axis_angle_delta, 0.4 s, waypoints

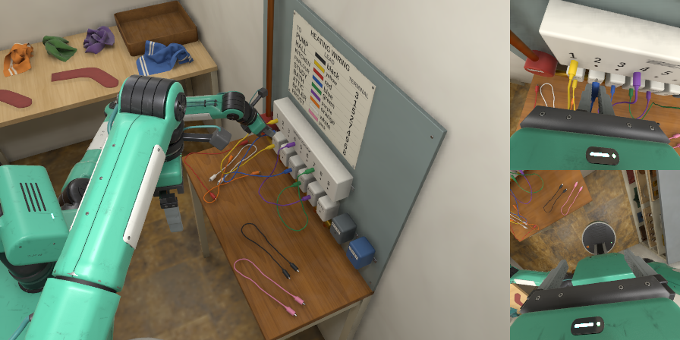R 347 5 1533, 0 0 -100, 0 -100 0, 110. L 634 604 1099, 60 17 -78, 27 -96 -1, 14. Base. Camera 417 -467 2110, 10 66 -74, 99 -16 -1

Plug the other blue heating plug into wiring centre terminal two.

right position: 0.1 0.0 0.0
left position: 2.4 1.1 0.1; rotation: -0.61 0.67 -0.43 0.3; gripper: 0.0
base: 0.0 0.0 0.0
